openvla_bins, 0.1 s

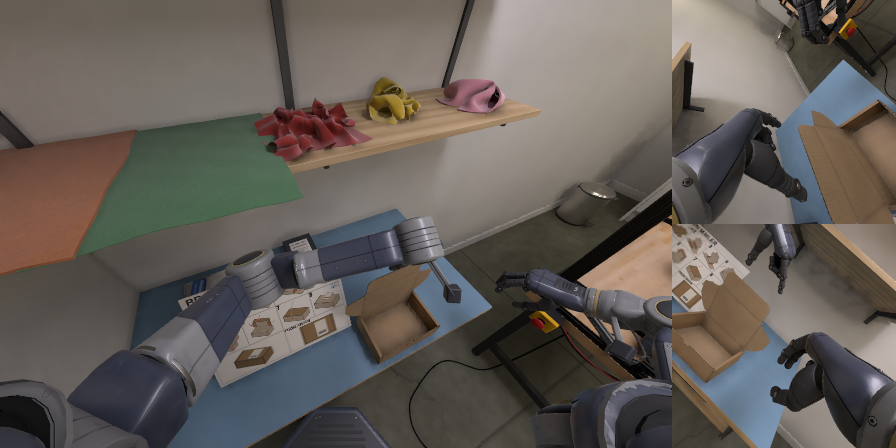R 449 187 580, -26 46 85, -62 -75 22, 36, tips 14 21 124, 23 72 125, 7 72 125, -10 40 66, -21 39 59. L 195 86 581, -20 42 88, -86 37 -36, 72, tips 15 13 123, 15 -106 123, 6 -43 74, -10 -40 66, -22 -39 59. Base. Head 0 45. Camera 1592, 0 -71 -71

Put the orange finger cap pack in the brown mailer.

128 128 128 128 128 128 95 128 128 128 128 128 128 128 128 128 128 128 128 128 128 128 128 128 128 128 128 128 191 128 128 128 128 128 128 128 128 128 128 128 128 128 128 128 135 144 124 128 128
